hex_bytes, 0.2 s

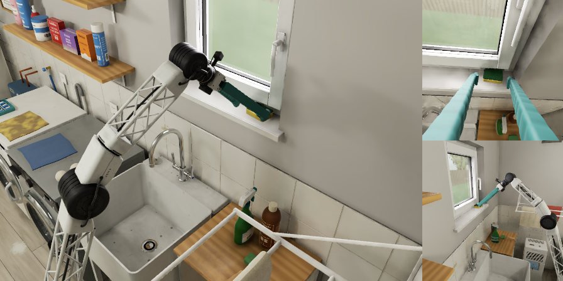R 152 720 1216, 54 68 49, 68 0 -74, 119. Camera 1300, 0 59 81, 100 0 0

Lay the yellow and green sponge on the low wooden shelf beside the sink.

86A8039578007E97FF5F6
